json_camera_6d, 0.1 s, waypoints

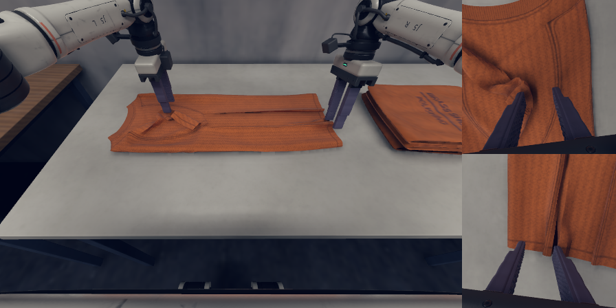R 307 -101 545, 0 80 61, -1 -61 80, 44. L -204 -165 596, 0 58 81, 0 -81 58, 44. Base. Head 0 52. Camera 409, 0 -62 -78
{"right": {"position": [0.307, -0.101, 0.545], "rotation": [-1.000, 0.003, -0.004, -0.005, -0.606, 0.795], "gripper": 0.044}, "left": {"position": [-0.204, -0.165, 0.596], "rotation": [-1.000, 0.000, 0.001, 0.001, -0.813, 0.582], "gripper": 0.044}, "base": [0.000, 0.000, 0.000], "head": [0.002, 0.902]}

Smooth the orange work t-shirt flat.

{"right": {"position": [0.307, -0.111, 0.532], "rotation": [-1.000, -0.003, 0.001, 0.002, -0.604, 0.797], "gripper": 0.044}, "left": {"position": [-0.204, -0.176, 0.582], "rotation": [-1.000, -0.001, 0.001, 0.001, -0.809, 0.588], "gripper": 0.044}, "base": [0.000, 0.000, 0.000], "head": [-0.013, 0.902]}
